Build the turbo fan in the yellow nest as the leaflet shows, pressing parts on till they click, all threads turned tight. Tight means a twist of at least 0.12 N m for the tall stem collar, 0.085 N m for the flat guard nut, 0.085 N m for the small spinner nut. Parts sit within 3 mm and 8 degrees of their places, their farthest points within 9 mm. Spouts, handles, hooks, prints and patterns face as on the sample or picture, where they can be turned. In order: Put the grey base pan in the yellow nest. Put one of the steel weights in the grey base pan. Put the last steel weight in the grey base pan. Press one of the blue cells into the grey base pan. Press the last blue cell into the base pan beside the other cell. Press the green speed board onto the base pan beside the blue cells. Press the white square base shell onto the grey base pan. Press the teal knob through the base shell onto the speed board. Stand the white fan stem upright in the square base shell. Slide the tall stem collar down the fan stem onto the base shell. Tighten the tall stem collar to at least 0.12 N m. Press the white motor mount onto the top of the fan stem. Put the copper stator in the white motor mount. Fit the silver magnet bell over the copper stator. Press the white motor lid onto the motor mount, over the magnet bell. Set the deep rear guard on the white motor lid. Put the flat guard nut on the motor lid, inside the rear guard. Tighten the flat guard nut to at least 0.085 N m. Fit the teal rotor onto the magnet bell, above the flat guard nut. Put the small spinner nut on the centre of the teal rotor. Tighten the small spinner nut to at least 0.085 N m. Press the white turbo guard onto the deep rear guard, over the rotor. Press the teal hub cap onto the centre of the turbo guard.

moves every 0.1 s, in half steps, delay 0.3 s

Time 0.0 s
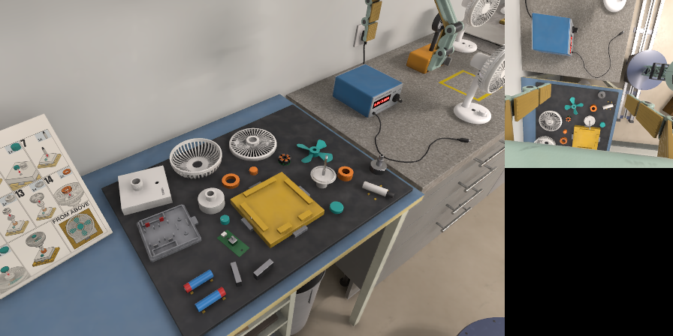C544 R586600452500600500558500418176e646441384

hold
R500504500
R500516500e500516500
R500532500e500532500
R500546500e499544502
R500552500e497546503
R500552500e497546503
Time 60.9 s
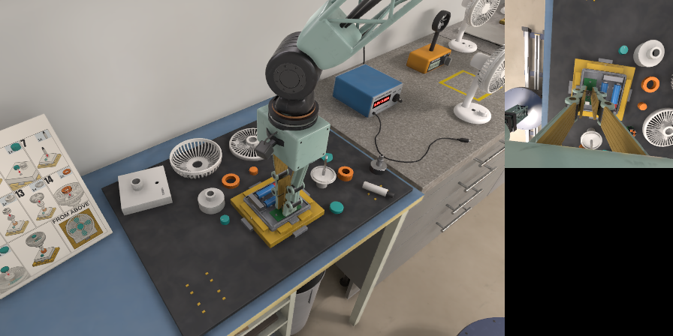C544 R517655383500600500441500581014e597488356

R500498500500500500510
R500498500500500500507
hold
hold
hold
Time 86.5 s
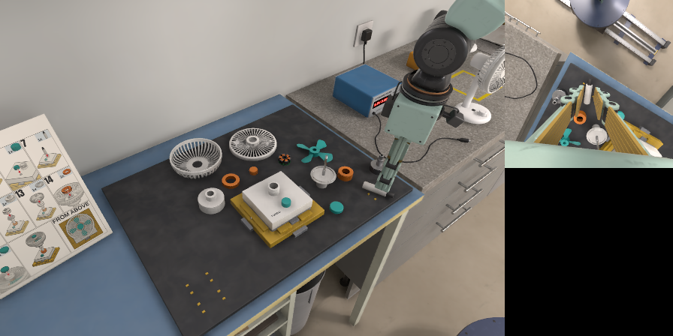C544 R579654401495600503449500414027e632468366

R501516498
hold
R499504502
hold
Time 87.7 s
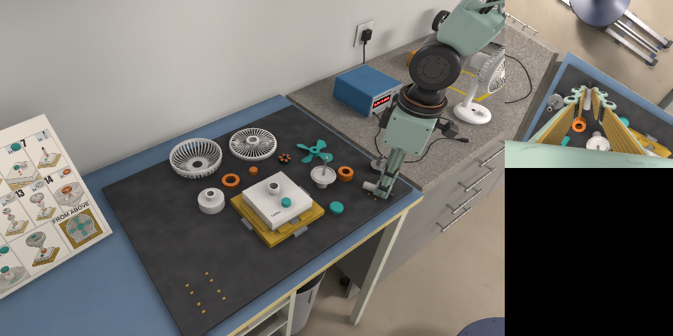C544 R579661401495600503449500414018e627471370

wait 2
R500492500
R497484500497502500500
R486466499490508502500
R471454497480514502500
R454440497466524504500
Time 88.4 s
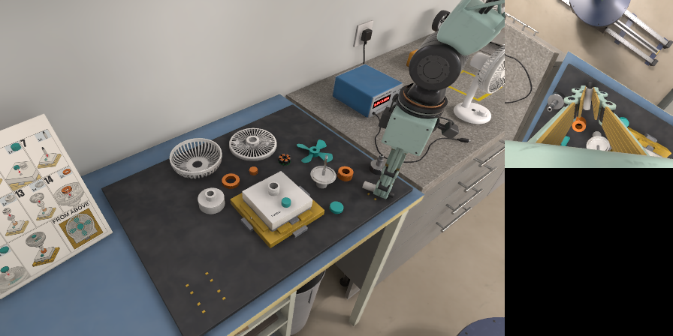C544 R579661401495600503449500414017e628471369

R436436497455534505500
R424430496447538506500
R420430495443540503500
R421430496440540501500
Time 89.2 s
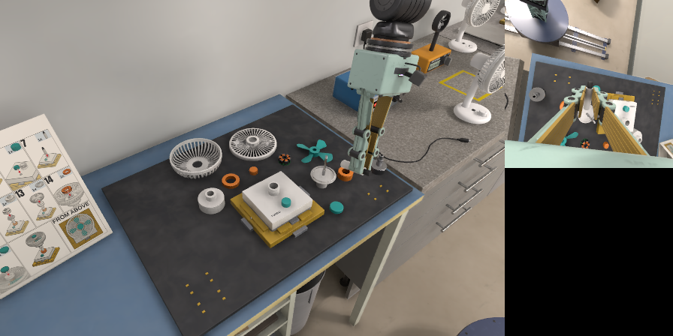C544 R558638400487591460421466448017e630474381

R424502496438530488500
R428512497438528484500
R428514497440526482500
R428516497441522481500
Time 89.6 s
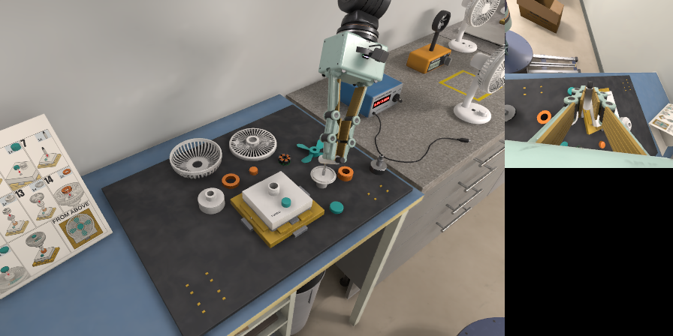C544 R542630399481570432410460483017e621490397

R428514497442518479500
R431518496442516479500
R434522496443512478500
R444522496451510481500
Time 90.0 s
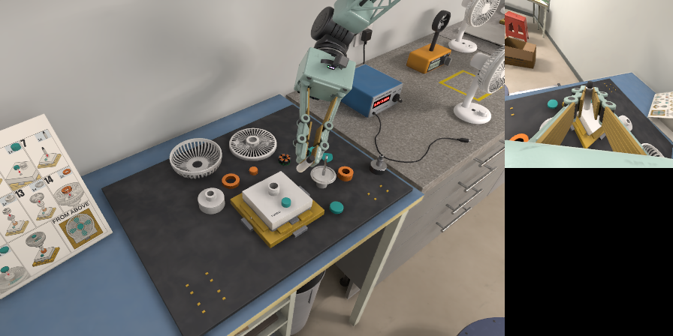C544 R528632398477543413405472512017e608513413

R460520499463508488500
R480512499478508495500
R492508501
hold
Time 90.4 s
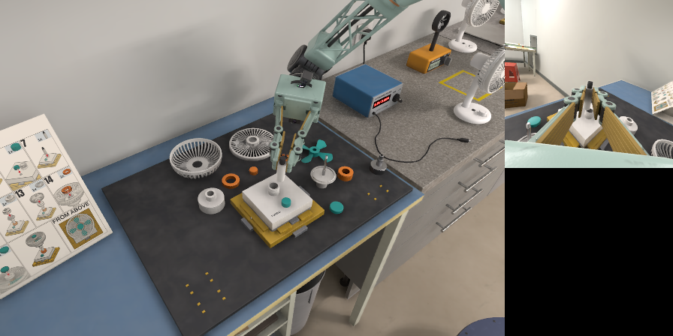C544 R514636398476514404403495523017e595540422

R500500500501500498500
hold
R500500500
hold
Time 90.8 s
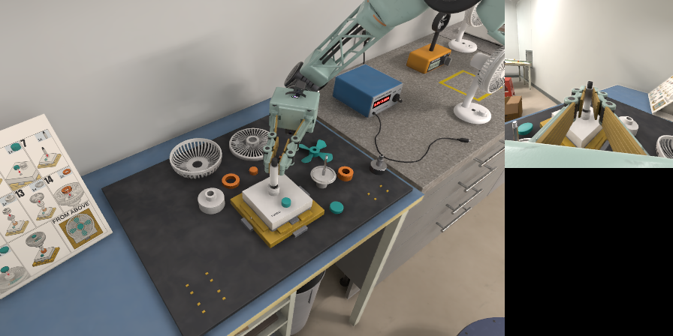C544 R512637398473505404404500527017e593547424

hold
hold
hold
R500506500
R501512498
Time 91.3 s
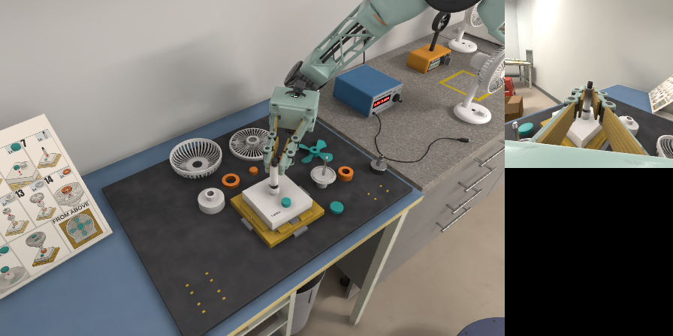C544 R512637398473505404404500527017e593547423

R501514498
R500510500
hold
hold
hold
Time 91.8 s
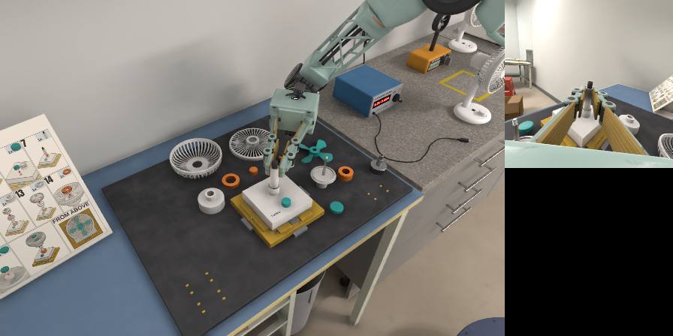C544 R512639397473505404404500527017e592548424

R500514500
R500528500
R500532500500500500500
R500524500
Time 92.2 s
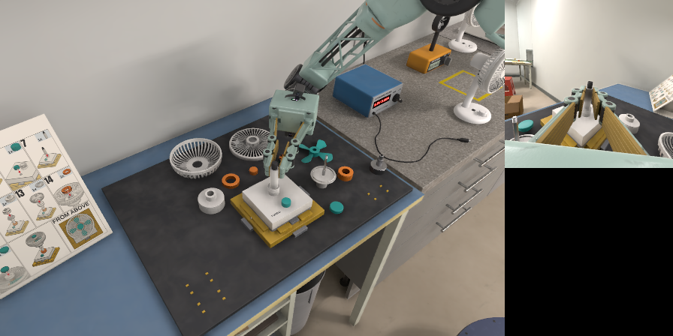C544 R512640398473505404404500527017e592548424

R500516500
R500520500
hold
R500518500504500498500
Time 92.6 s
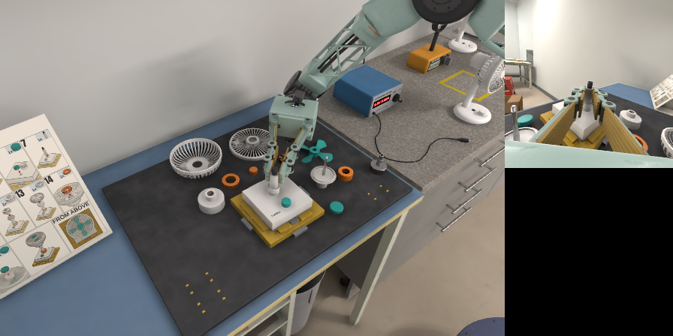C544 R512644398473504404404500527017e591553425

hold
hold
R500508500
R500500500
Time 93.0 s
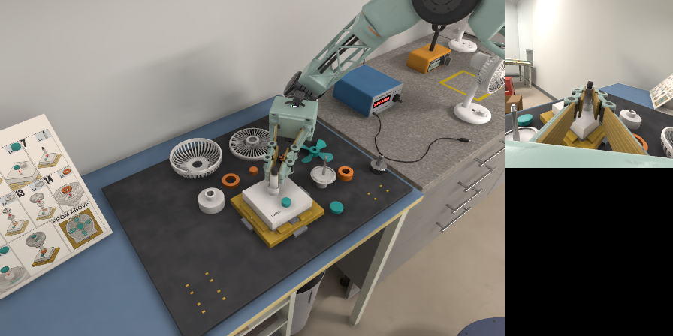C544 R512644398473504404404500527017e591553425

R500498500
hold
R502498501
hold
R502498501500500500516
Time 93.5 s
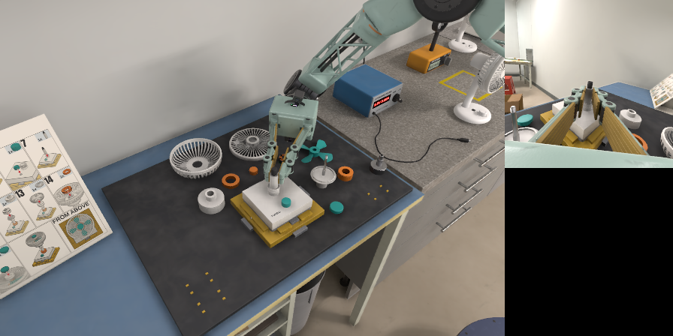C544 R512644397473505404404500527017e591552425

hold
hold
hold
hold
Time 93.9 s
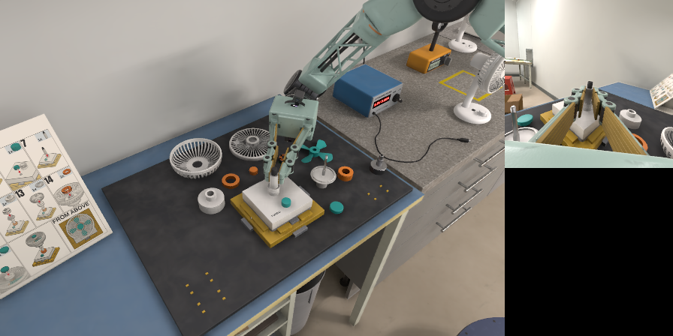C544 R512644397473505404404500527020e591552425

hold
R500490500
R500478500
R500460500
R500448500503500500500
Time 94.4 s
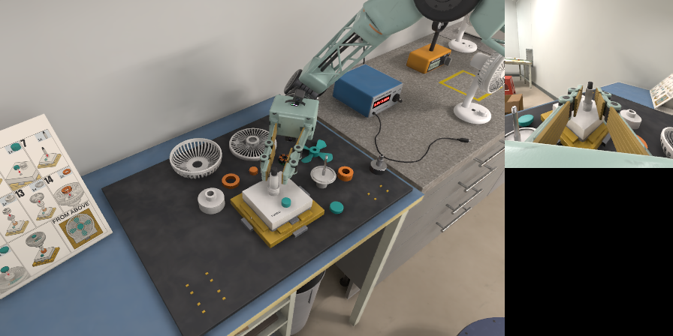C544 R512644398473506404404500527033e592551425

R507440503509498505500
R518446507518498512521
R528464513534496522500
R539478516546492529500
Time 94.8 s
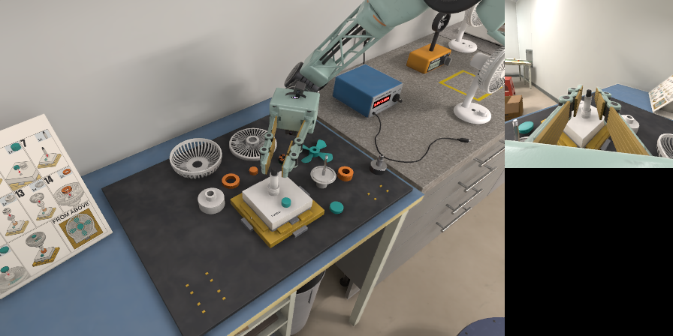C544 R512638398473506404404500527033e593545423

R546488519555486534500
R551496520559480535500
R552498521562474534500
R551500523563472530500
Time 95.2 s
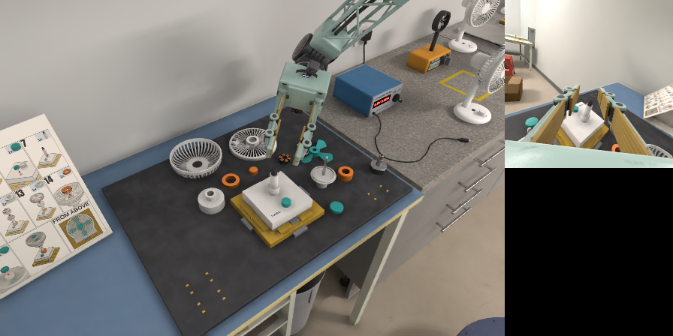C544 R516629399473519406404485524049e601528419

R551500523563468527500
R552498521564464526500
R551502523564460523500
R551504523562458519500
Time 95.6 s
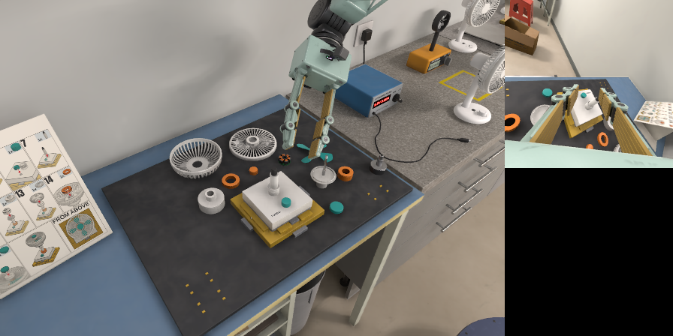C544 R528628404476552418412453496054e611507410

R551512523560454515500
R554518523558450511500
R551524523556450507500
R551532523556450504500
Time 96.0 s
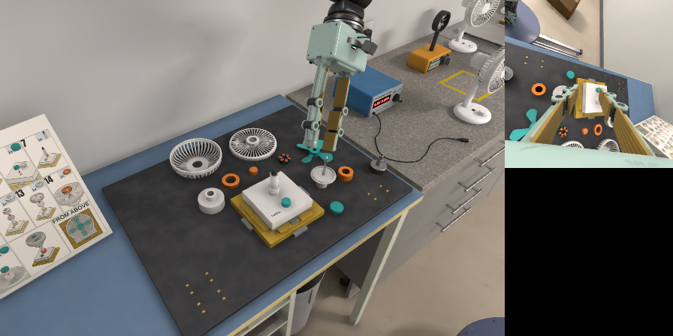C544 R538629409482578440428448454054e621489396

R548546520551452500500
R542564518547454496500
R534580515539462493500
R530580511533468493500
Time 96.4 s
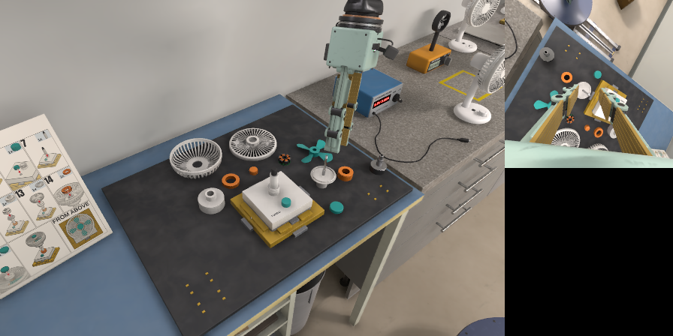C544 R549633414491595469455468417054e627477382

R519566508523478493500
R512544504515488494500
R504522501508494496500
hold
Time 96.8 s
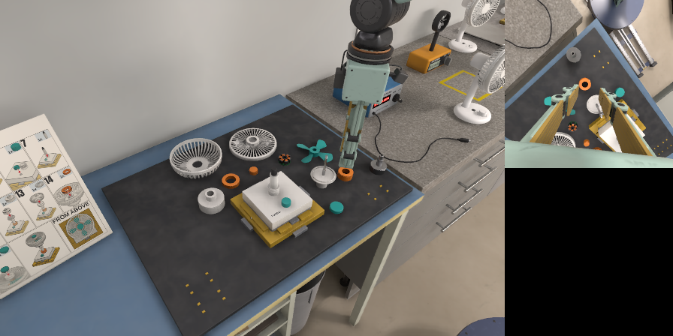C544 R557646416497600491478490403054e624476376

hold
hold
hold
hold
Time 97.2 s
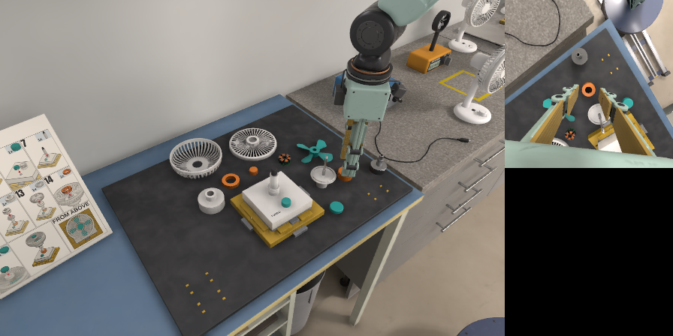C544 R559654417500600500487500401054e620478376

hold
R500518500
R500536503
R500540503
R500524500
R500510500
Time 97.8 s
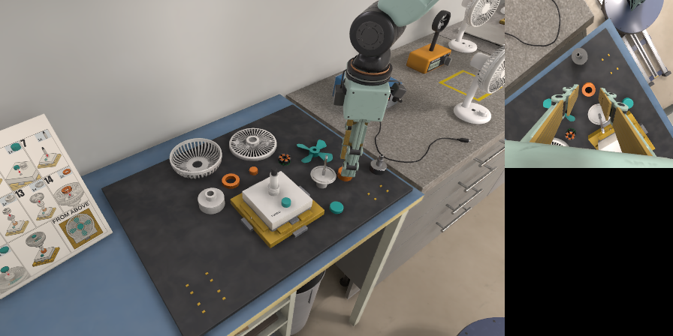C544 R559655417500600500486500401054e620478376

R500504500
hold
R500500500502500501479
hold
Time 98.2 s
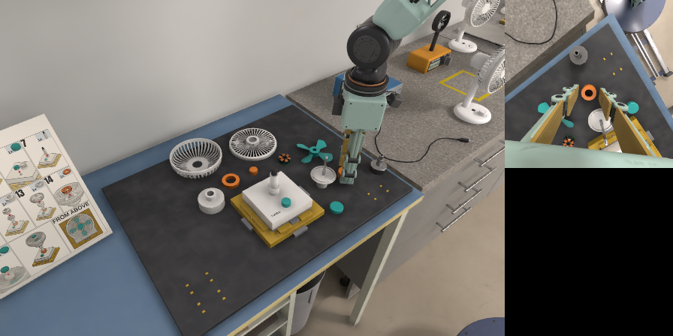C544 R559661418501600500486500401054e617482378

hold
hold
hold
hold
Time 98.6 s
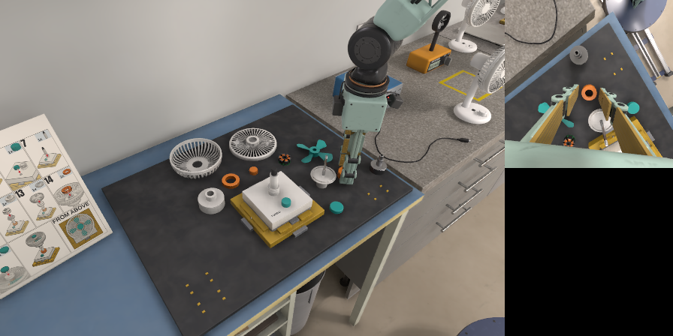C544 R559661418500600500486500401054e617481378

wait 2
R500492500
R500482500
R498464499
R497450497498498499500
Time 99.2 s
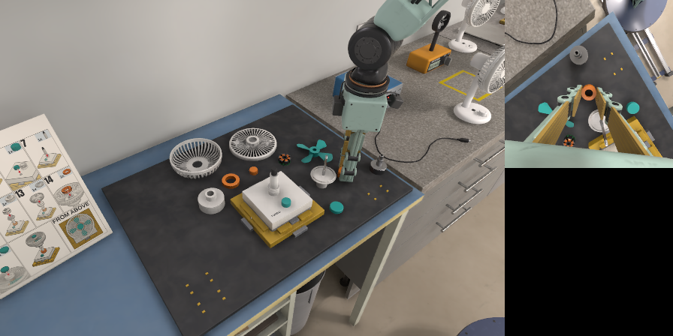C544 R559661418500600500486500401037e617481378

R491434495498486499500
R483424492500472500500
R471418485500456500500
R462420480498444499500
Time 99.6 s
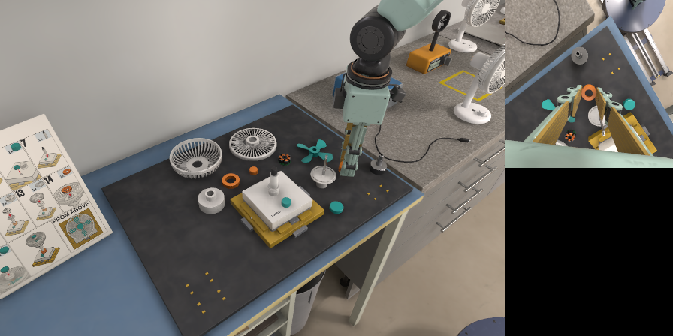C544 R559654417500600500487500401037e620478375

R456432478498436499500
R456448478498432499500
R455468477499432502500
R455484477499432502500
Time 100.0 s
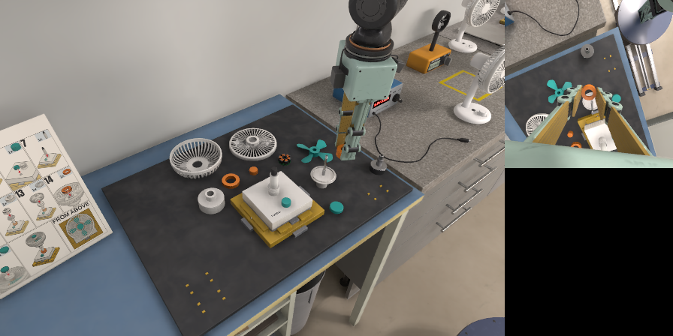C544 R553638415500600501516501401037e626472368

R455492477499430502500
R455492477499430502500
R455490477499432502500
R455492477499432502500
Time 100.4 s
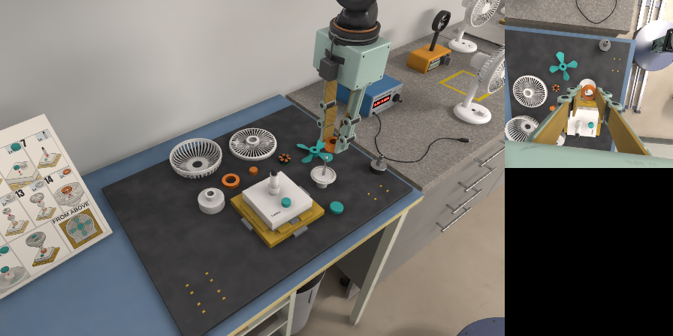C544 R544630410500600500560500420037e624471364

R455492477499432502500
R456492478499432502500
R458492476500432503500
R456492475500432503500
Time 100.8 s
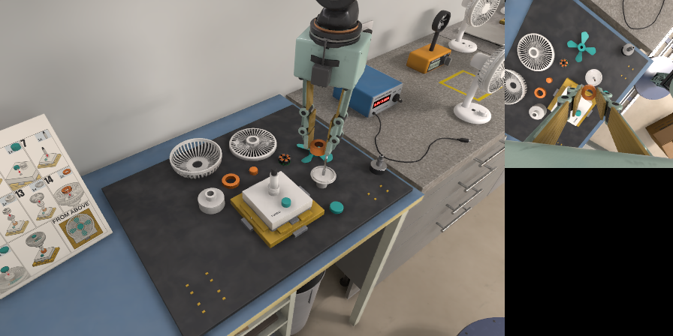C544 R536628406500600500589500454037e619474362

R455490477500432503500
R455492477499432502500
R456496478499432502500
R456500478499432502500
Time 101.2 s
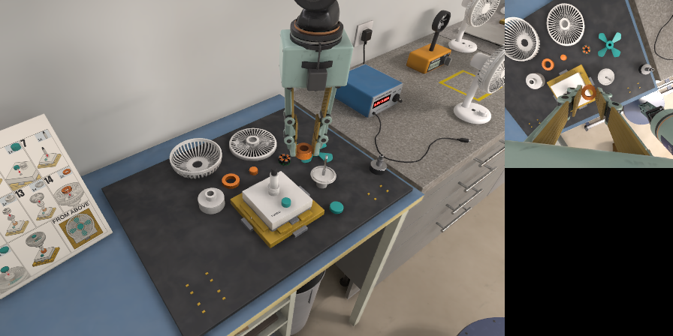C544 R526626400500600500600500508037e615476360

R459504477499436502500
R462510480499444502500
R474512487500458503500
R483510492500474503500
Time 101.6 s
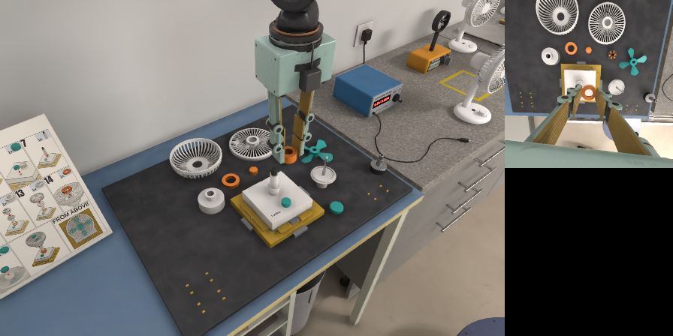C544 R518625396500600500587500549037e609479358

R494504495500488503500
hold
R500500500
hold
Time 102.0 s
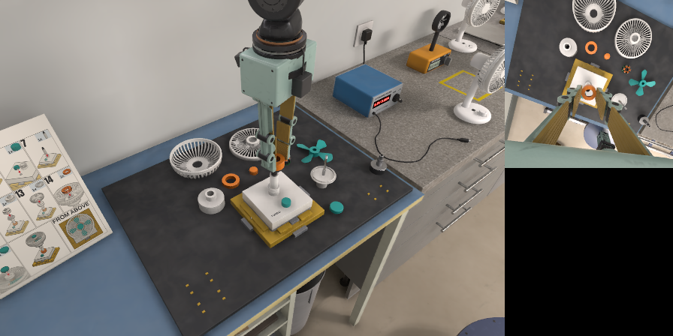C544 R511627393501600500563500577037e605482357

hold
hold
hold
hold
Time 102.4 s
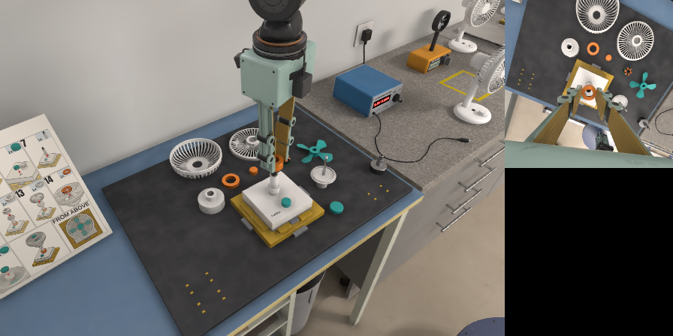C544 R510627393500600500561501579037e605482357

R500514500
R500530500
R498540499
R498536499
R500530500500500500500
R500526500
R500518500
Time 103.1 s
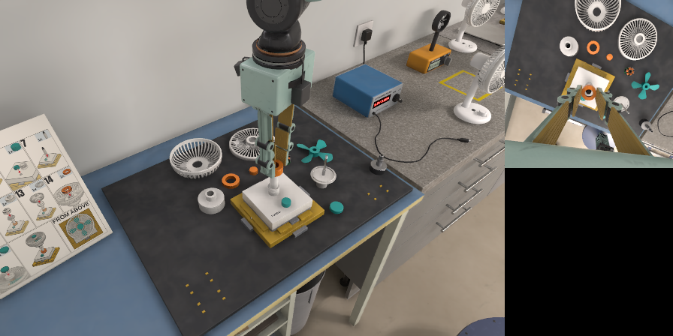C544 R510631393500600500561500579037e603484357

R500512500
hold
hold
hold
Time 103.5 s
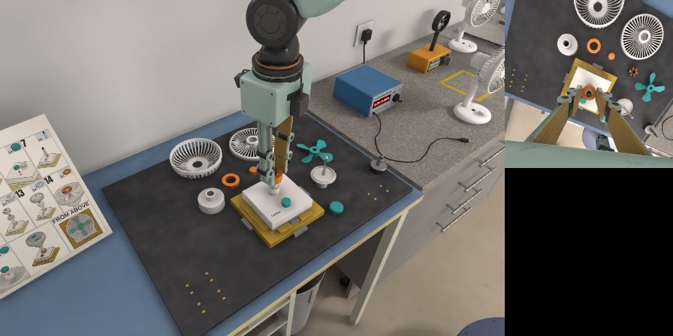C544 R510637392500600499561500579037e601486358

R500516500
R500532500
R500536500
R500526500
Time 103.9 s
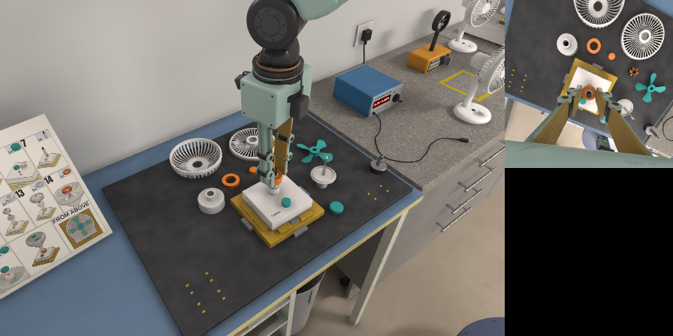C544 R510638392500600500561500579037e601486358

R500516500
R500512500
R500506500
hold
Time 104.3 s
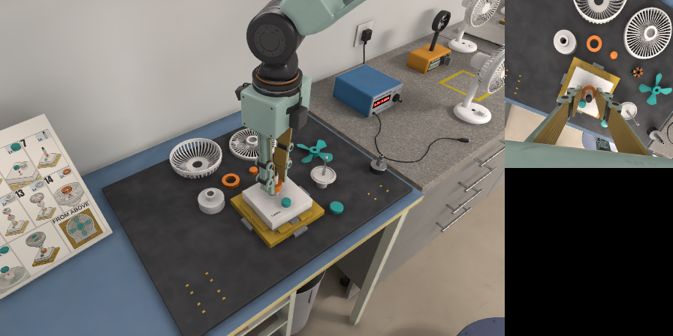C544 R510645392500600499561500579037e598489359

hold
R500502500500534500500
R500504500500568500500
R500504500500584500500
R500504500500584500500
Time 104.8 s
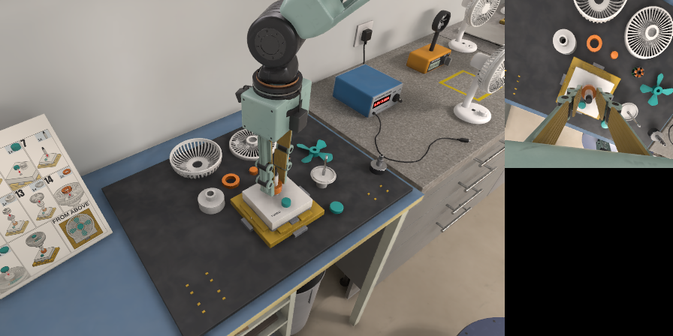C544 R510646392500600499561500579037e598489360

R500504500500584500500
R500504500498586499500
R500504500498586499500
R500504500500584500500
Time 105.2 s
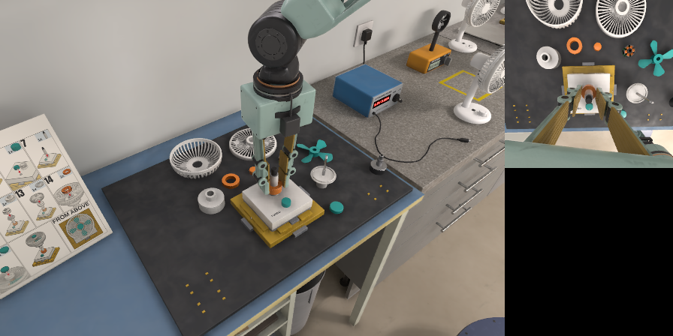C544 R510646392500600500593501538037e598489360

R500504500501584498500
R500504500500584497500
R500504500498586499500
R500504500500586500500
